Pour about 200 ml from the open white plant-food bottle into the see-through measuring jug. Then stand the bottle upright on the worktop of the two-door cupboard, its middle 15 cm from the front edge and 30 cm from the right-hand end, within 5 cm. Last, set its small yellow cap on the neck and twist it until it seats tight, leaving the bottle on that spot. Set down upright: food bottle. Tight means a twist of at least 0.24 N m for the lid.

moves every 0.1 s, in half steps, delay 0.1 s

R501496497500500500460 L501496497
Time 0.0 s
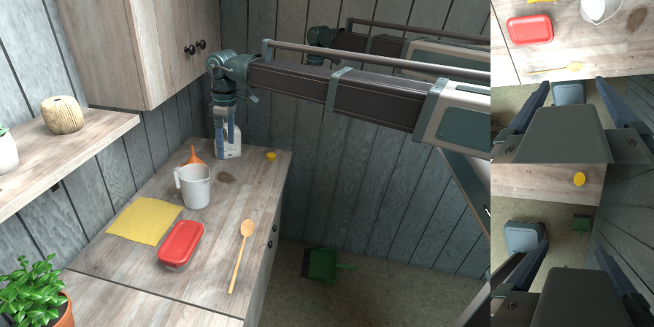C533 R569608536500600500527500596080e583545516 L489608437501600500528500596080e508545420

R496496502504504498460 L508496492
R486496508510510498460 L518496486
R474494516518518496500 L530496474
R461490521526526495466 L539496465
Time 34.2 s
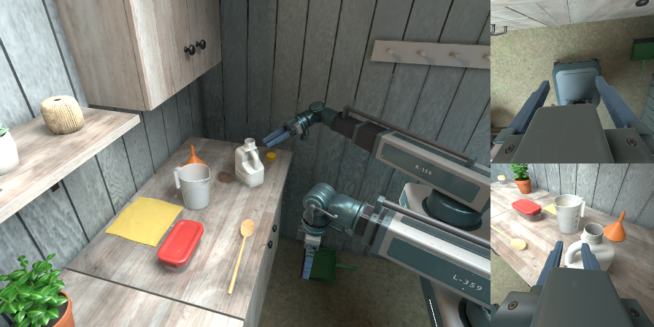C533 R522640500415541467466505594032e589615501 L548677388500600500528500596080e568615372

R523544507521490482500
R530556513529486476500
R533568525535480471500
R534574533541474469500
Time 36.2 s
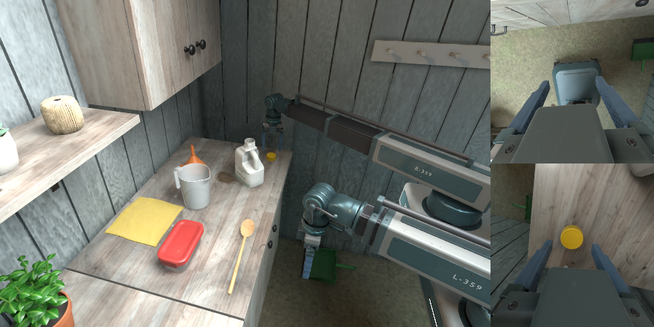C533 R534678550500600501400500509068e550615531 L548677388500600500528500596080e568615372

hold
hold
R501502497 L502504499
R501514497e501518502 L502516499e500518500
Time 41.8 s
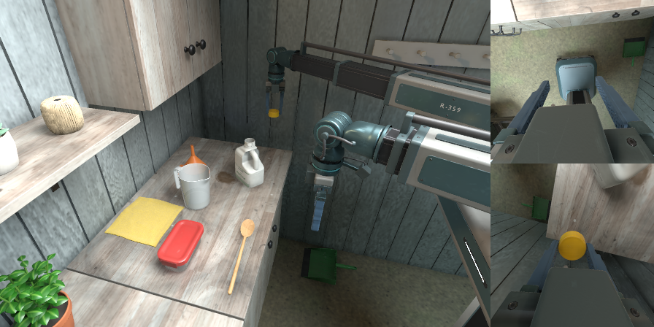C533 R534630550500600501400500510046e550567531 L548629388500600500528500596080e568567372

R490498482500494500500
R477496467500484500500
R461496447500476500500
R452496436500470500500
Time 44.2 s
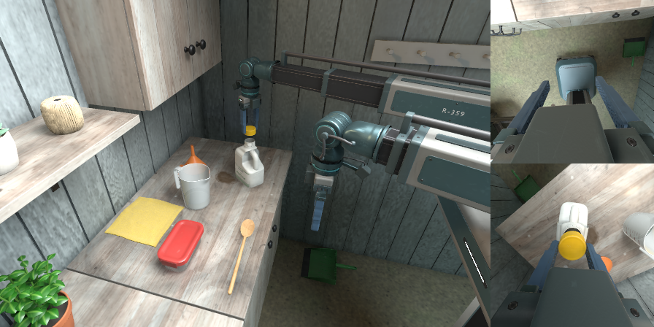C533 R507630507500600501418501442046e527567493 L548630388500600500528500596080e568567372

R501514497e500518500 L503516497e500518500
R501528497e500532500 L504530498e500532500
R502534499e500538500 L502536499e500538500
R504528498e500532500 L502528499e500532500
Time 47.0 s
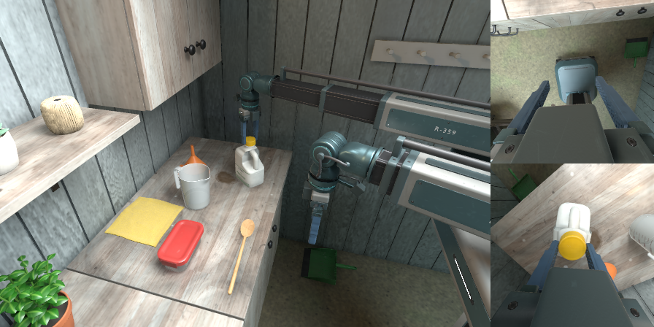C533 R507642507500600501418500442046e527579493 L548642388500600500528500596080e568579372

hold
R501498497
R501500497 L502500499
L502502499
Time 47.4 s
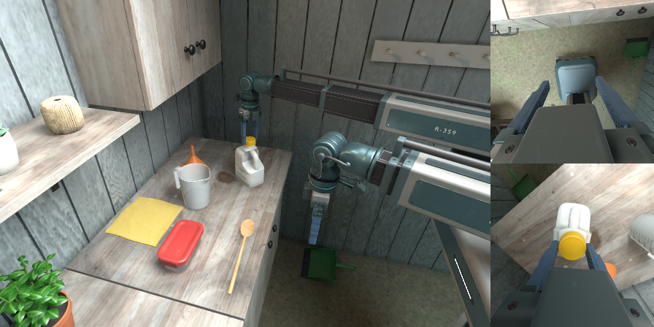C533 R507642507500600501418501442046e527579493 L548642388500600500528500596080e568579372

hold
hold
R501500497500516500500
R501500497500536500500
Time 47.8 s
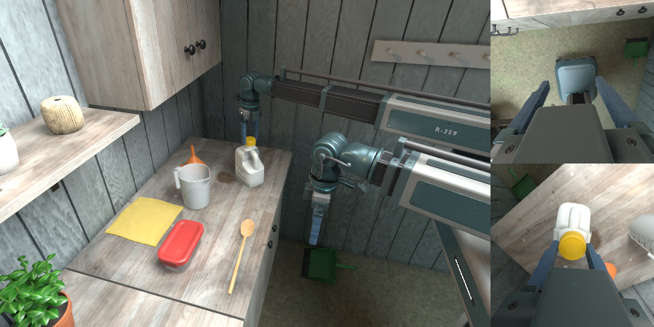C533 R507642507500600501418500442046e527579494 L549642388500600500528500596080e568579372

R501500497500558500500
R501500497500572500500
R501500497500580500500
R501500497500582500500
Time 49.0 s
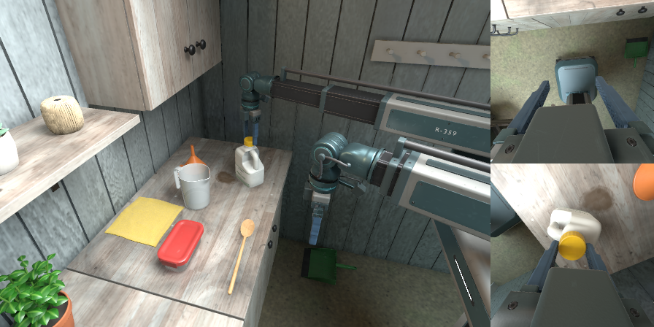C533 R507642507500600501443500582046e527579493 L549642388500600500528500596080e568579372

R497498499501566502500
R497498499501548502500 L499498498
R497498499501526502500
hold
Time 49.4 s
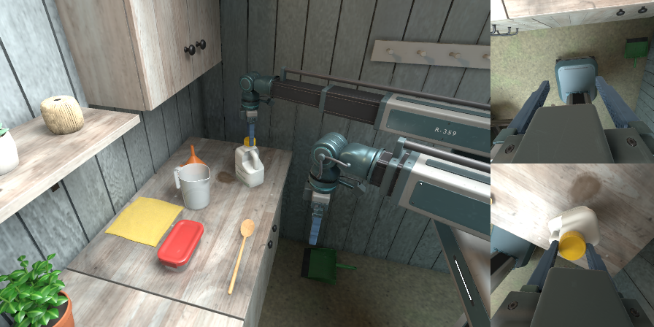C533 R507642507501600501487500599046e527579493 L548642388500600500528500596080e568579372

hold
hold
L502500499
R497500499
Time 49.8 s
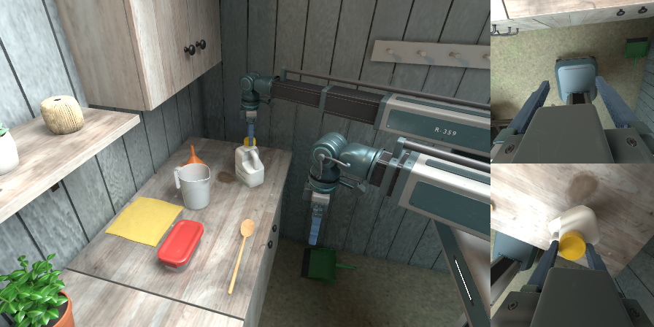C533 R507642507500600501491499600046e527579493 L548642388500600500528500596080e568579372

L500502500
hold
R497500499
hold
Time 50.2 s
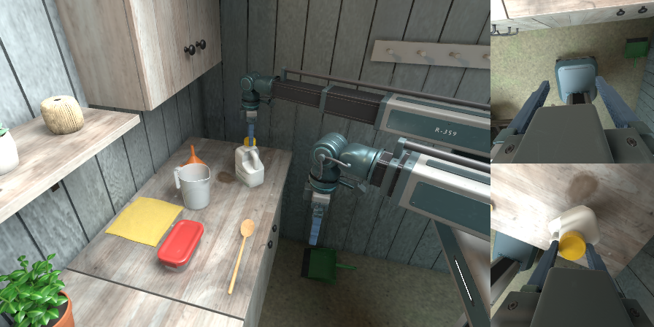C533 R507642507500600501491499600046e527580493 L549642388500600500528500596080e568580372

hold
R497500499502518499500
R497500499502538499500
R497500499501560502500
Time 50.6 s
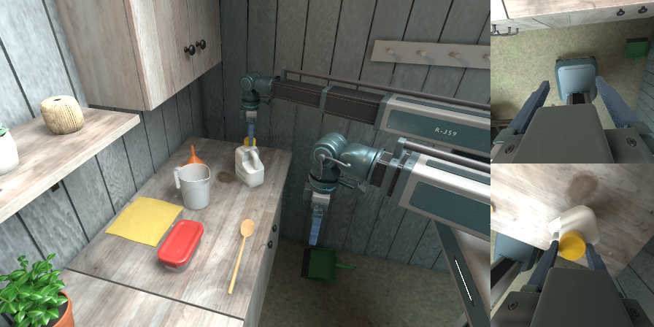C533 R507642507500600501496499600046e527580493 L549642388500600500528500596080e568580372

R497500499501576502500
R497500499500584500500
R498500501501586502500
R498500501503586501500
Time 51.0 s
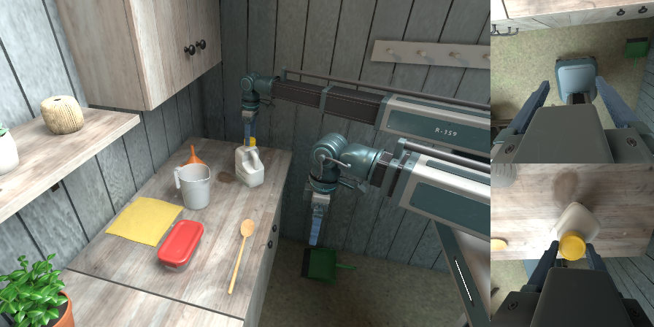C533 R507642507500600501545499589046e527580493 L549642388500600500528500596080e568580372

R498500501500586500500
R498500501501586502500
R498500501503586501500
R498500501502588499500
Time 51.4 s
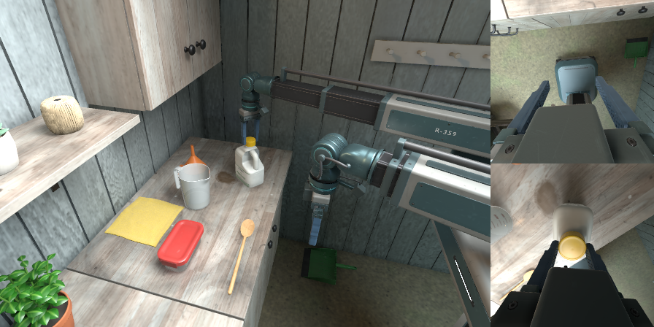C533 R507642507500600501589500546046e527580493 L548642388500600500528500596080e568580372

R498498501501584502500
R498498501503568501500
R498498501502550499500
R501498502501528502500
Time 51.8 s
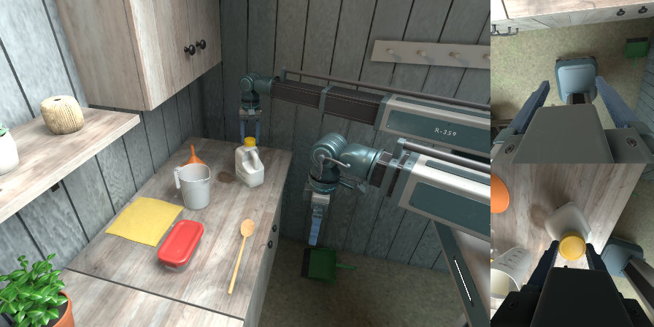C533 R507643507500600501599500489046e527580493 L548643388500600500528500596080e568580372

hold
hold
hold
R500500500
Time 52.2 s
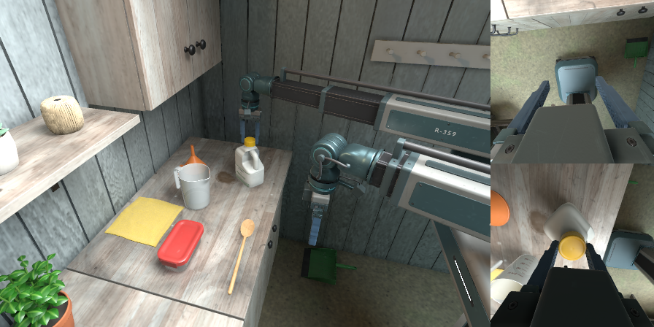C533 R507643507500600501597500478046e527580493 L548643388500600500528500596080e568580372

L502502499
R500502500
hold
hold
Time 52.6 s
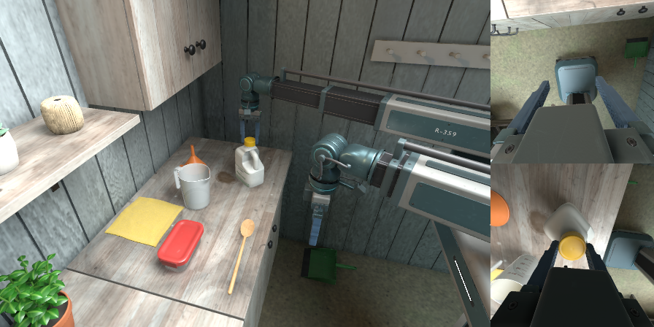C533 R507643507500600501597500477046e527580493 L549643388500600500528500596080e568580372

hold
R501502502500510500500
R501502502500518500500
R501502502501528502500
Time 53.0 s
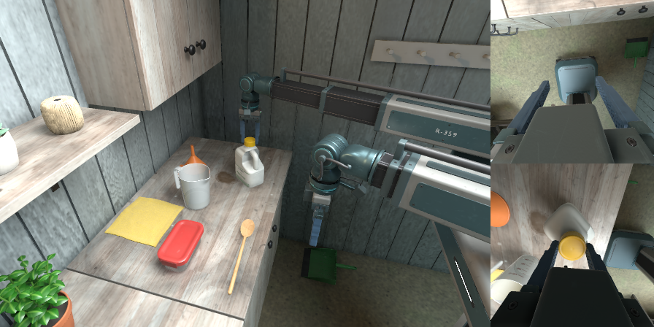C533 R507643507500600501597500475046e527580493 L549643388500600500528500596080e568580372

R501502502500536500500
R501502502500540500500
R501500502501542502500
R501500502500542500500
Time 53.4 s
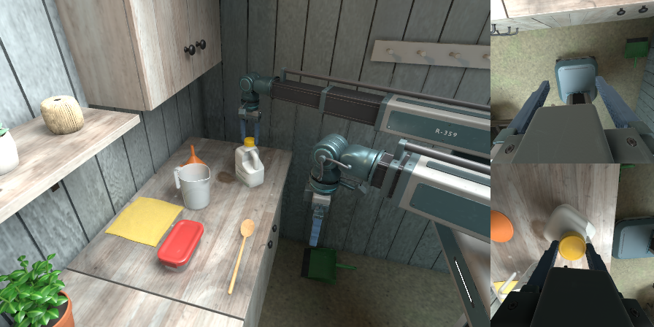C533 R507643507500600501588500453046e527580493 L549643388500600500528500596080e568580372

R501500502500542500500
R501500502501542502500
R500500500500540500500
R500500500500534500500
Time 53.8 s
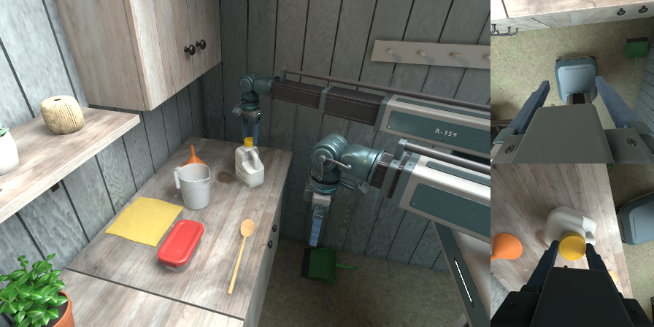C533 R507643507500600501571500429046e527580493 L549643388500600500528500596080e568580372

R498500501501526502500
R498500501501516502500
hold
hold
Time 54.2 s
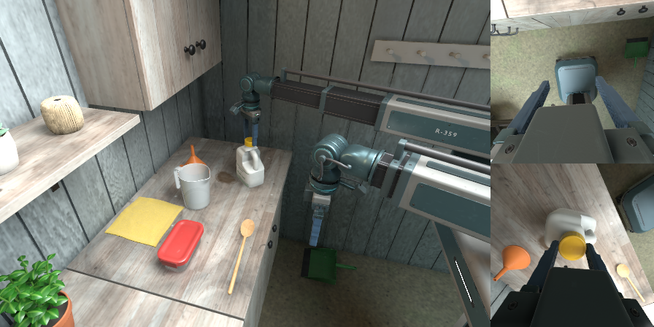C533 R507643507500600501558500418046e527580493 L549643388500600500528500596080e568580372

R498500501500500500500
hold
hold
hold
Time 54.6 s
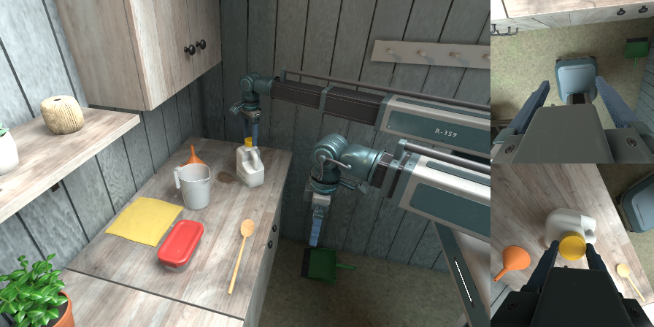C533 R507643507501600501558500418046e527580493 L549643388500600500528500596080e568580372

R498500501500500500524
hold
hold
hold
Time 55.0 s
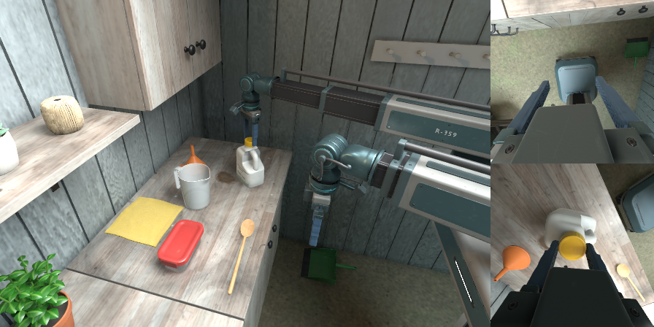C533 R507643507500600501558500418047e527580493 L549643388500600500528500596080e568580372

hold
hold
hold
R502496499
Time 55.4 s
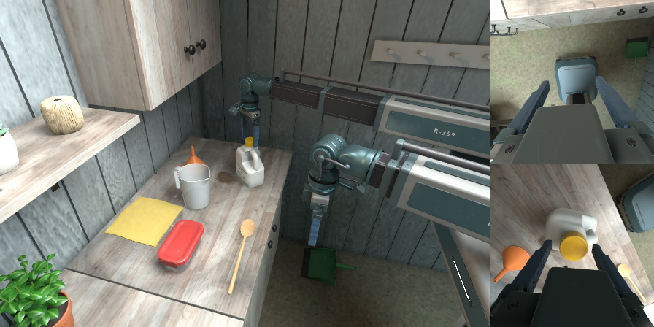C533 R507643507501600501558500418070e527580493 L548643388500600500528500596080e568580372

hold
hold
R502494499 L501494497
R501484497e498488501 L501484497e498488501
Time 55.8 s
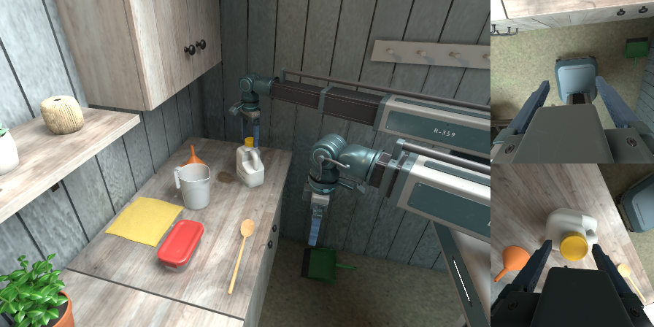C533 R507643507501600501558500418070e527580493 L548643388500600500528500596080e568580372

R501468497e500472500 L502470499e500472500
R501452497e500460500 L502454499e500460500
R504440498e500456500 L502442499e500456500
R504440498e500456500 L501440497e500456500
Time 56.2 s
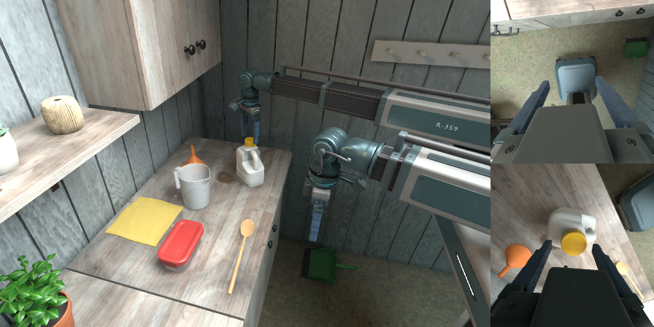C533 R507638507501600501558500418070e527575493 L548638388500600500528500596080e568575372

R502440499e500456500 L501440497e500456500
R501440497e498456501 L503442497e500456500
R501440497e500456500 L504442498e500456500
R501446497e500456500 L502448499e500456500
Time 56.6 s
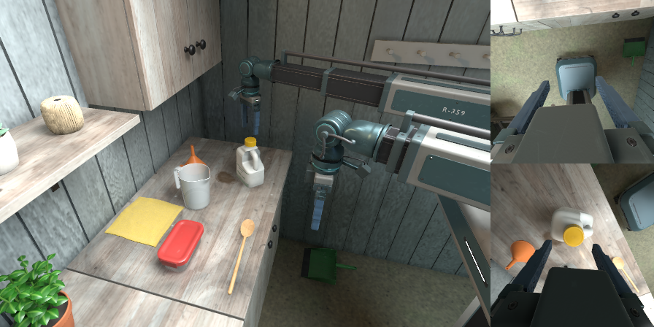C533 R507628507501600501558500418070e527565493 L548628388500600499528500596080e568565372

R502460499e500464500 L502462499e500464500
hold
hold
L501500497
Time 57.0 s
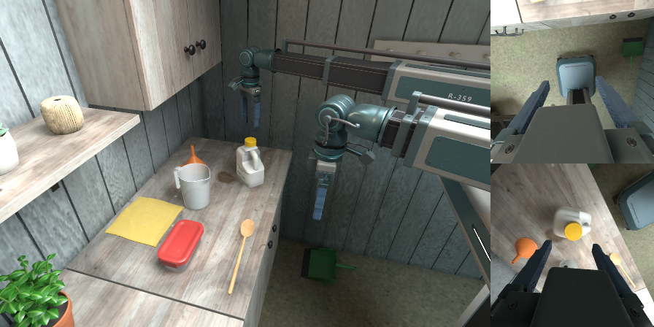C533 R507620507501600501558500418070e527558493 L548620388500600500528500596080e568558372

hold
hold
hold
hold
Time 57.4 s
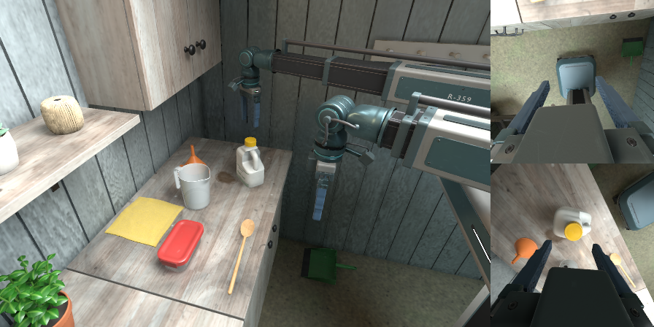C533 R507621507501600501558500418070e527558493 L548621388500600500528500596080e568558372

hold
hold
hold
hold
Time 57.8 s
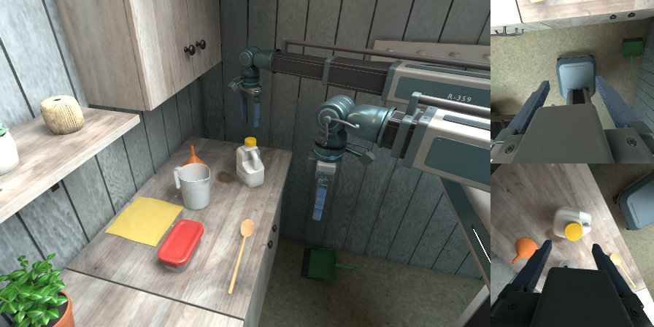C533 R507621507501600501558500418070e527558493 L548621388500600500528500596080e568558372

hold
hold
hold
hold
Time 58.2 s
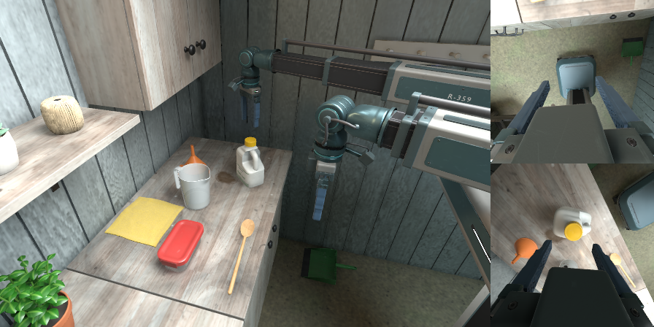C533 R507621507501600501558500418070e527558493 L548621388500600500528500596080e568558372

hold
hold
hold
hold
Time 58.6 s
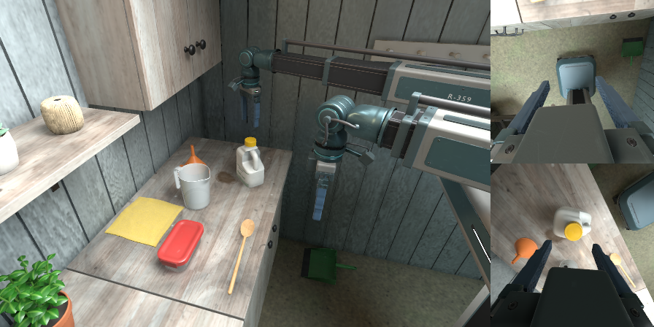C533 R507621507501600501558500418070e527558493 L548621388500600500528500596080e568558372

done
